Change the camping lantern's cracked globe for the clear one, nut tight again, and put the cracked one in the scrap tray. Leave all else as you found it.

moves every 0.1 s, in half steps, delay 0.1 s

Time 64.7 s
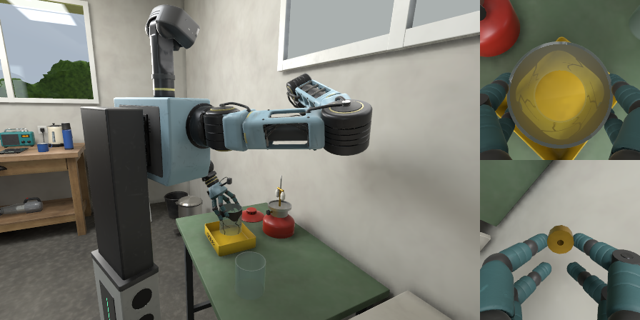C514 R570540467545582535517453587023t518481632i519520631m481516630r481482631e552518375 L488625497553582476459500409094t519554631i519445632m481448632r481552632e397551544

L497558499e515522489
L497542499e512516492
L496530500t500488502i500518502m500512502
L497516499
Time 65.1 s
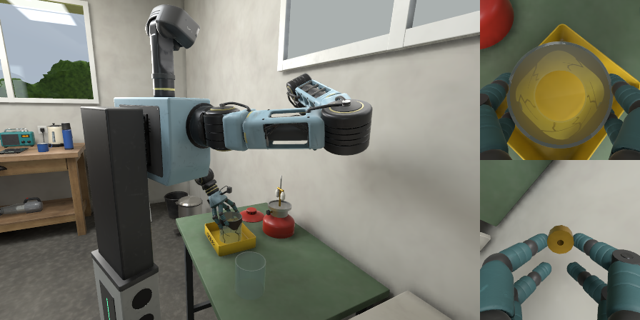C514 R570540467545582535517453587023t518481632i519520631m481516630r481482631e552518375 L488633497553582476459500409094t519554631i519445632m481448632r481552632e399554542

L497506499502500499500
L497500499
hold
hold
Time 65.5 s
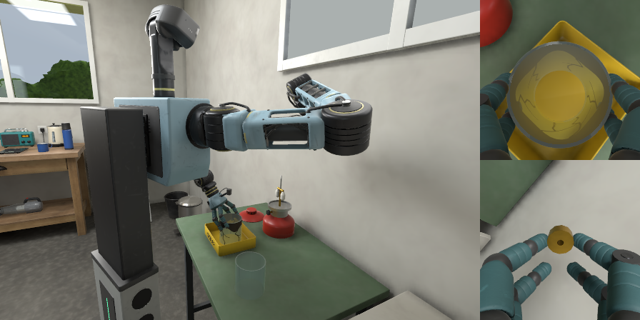C514 R570540467545582535517453587023t518481632i519520631m481516630r481482631e552518375 L488634497553582477459501409093t519554631i519444632m481448633r481552632e399555542

L498502501t500493501i500510501m500508501r500493501
L498500501t500499500i500502500m500501500r500499500
L492492501t500502500i500498500m500498500r500502500
L485478505t500504500i500497500m500496500r500504500
L472454511t500508500i500493500m500492500r500509500
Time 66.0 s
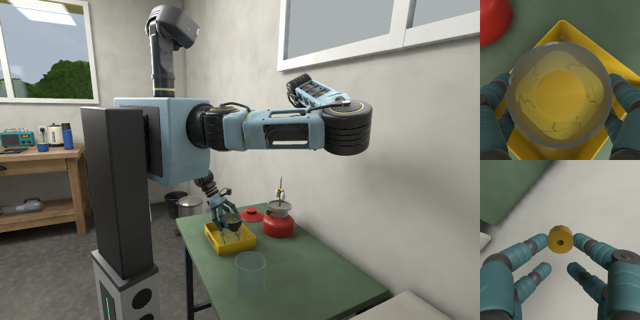C514 R570540467545582535517453587023t518481632i519520631m481516630r481482631e552518375 L487632498553582477459501409100t519558631i519441632m481445632r481555632e398554542

L460432514t500510500i500493500m500490500r500511500
L458418499500504500500t500507500i500494500m500492499r500509499
L465416476500508500500m500495499
L489438437500514500500
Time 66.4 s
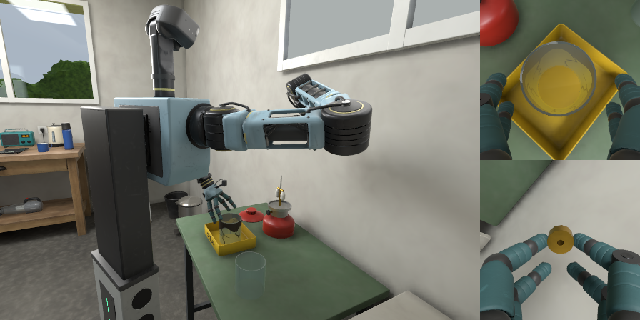C514 R569539467545582535517453587023t518481632i519520631m481516630r481482631e552518375 L482621498553582476458501409112t519566631i519434631m481436632r481565632e390547544

L514466404499518498500e552516499
L532488380497520499500
L541496372497520499500m500499500r500501500
L543498371500520500500
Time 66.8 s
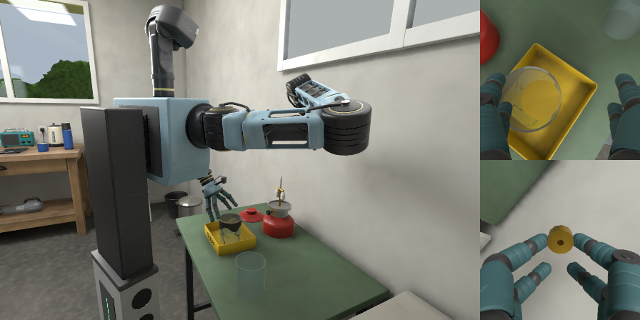C514 R570540467545582535517453587023t518481632i519520631m481516630r481482631e552518375 L486617478550581470447500415112t519566631i519434631m481434631r481566631e400551543

L542498369500520500500
L540498370499522498500
L540498370499522498500
L541498372499522498500
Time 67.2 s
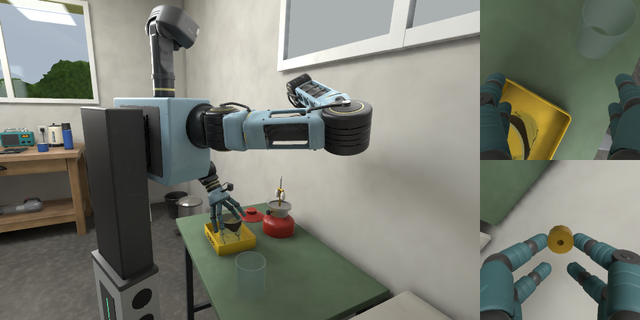C514 R570540467545582535517453587023t518481632i519520631m481516630r481482631e552518375 L493617460546581465439501421112t519566631i519434631m481434631r481566631e418560536

L541500372499520498500
L536506381497518499500
L531510394499514498500
L520514418
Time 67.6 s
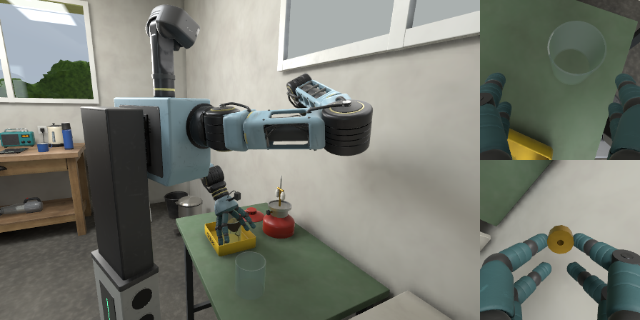C514 R570540467545582535517453587023t518481632i519520631m481516630r481482631e552518375 L499618440542581460431500428112t519566631i519434631m481434631r481566631e433565525

L510514445
L502512471
hold
hold
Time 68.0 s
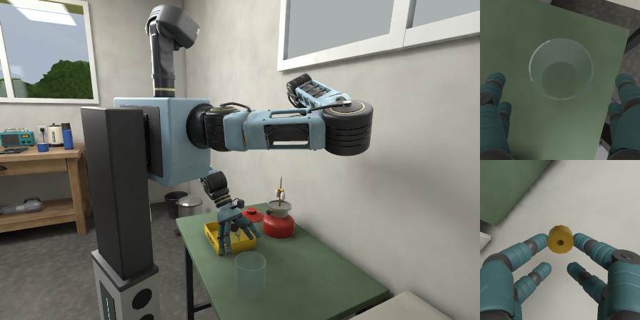C514 R570540467545582535517453587023t518481632i519520631m481516630r481482631e552518375 L501620433542581459430501429112t519566631i519434631m481434631r481566631e437567519

hold
hold
L500510496
L507524490
L517546479
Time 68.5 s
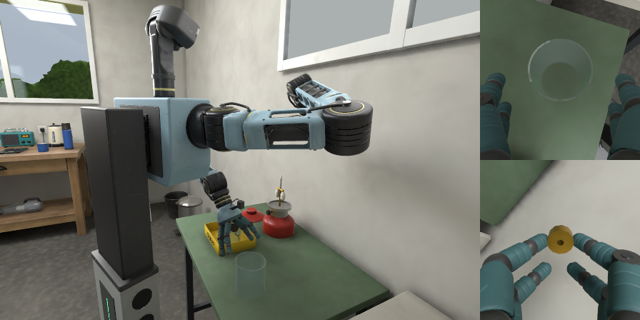C514 R570540467545582535517453587023t518481632i519520631m481516630r481482631e552518375 L502622432542581459430501429112t519566631i519434631m481434631r481566631e437568518

L526562471
L531566466
L527560468t500494500i500506500m500506500r500494500
L522546475t500488500i500512500m500512500r500488500
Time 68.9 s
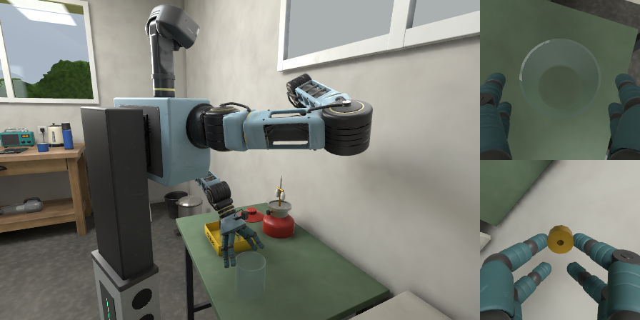C514 R570540467545582535517453587023t518481632i519520631m481516630r481482631e552518375 L506631428542581459429501429112t519566631i519434632m481434631r481566631e440571511

L514534483
L508520490t500489499i500510499m500510499r500490499
Lt500501500i500499500m500503500r500497500
Lt500496501i500507502m500504501r500496501
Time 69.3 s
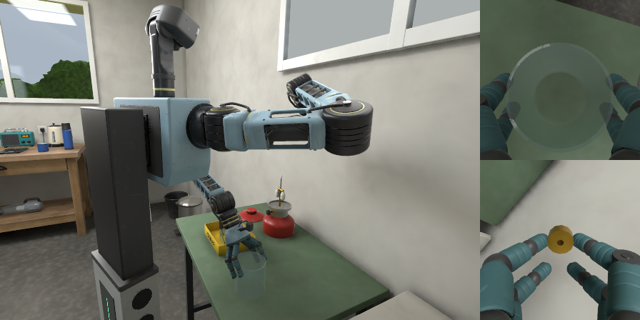C514 R569539467545582535517453587023t518481632i519520631m481516630r481482631e552518375 L508636425542581459429501429097t519556630i519443630m481446631r481554631e441572507

Lt500492502i500515503m500511502r500490502
Lt500487502i500520503m500515502r500485502
hold
Lm500514502r500486502
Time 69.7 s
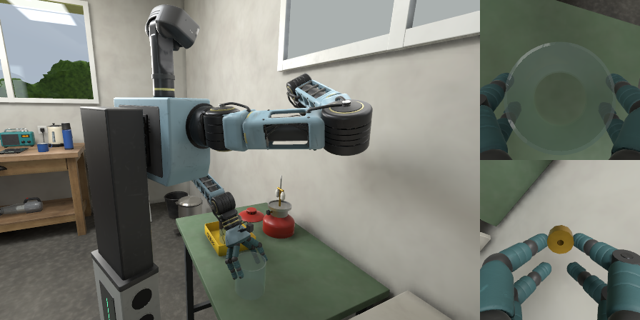C514 R570540467545582535517453587023t518481632i519520631m481516630r481482631e552518375 L509636425542581459429501429096t519556631i519444631m481447632r481553632e441572506

hold
hold
L496490502
L496474502
L500444504
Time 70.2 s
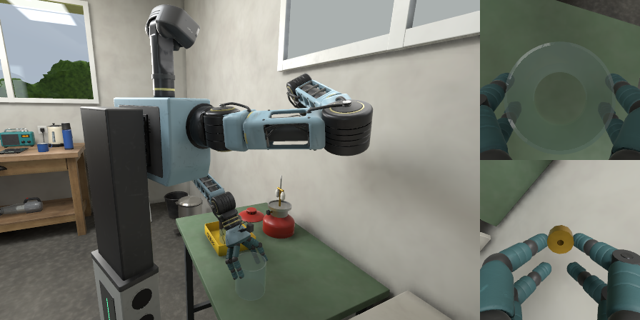C514 R570540467545582535517453587023t518481632i519520631m481516630r481482631e552518375 L509635425542581459430501429096t519556631i519444631m481447632r481553632e441572507

L502416510500498500500
L511402534500490500500
L520396559498482501500
L529400584500476500500
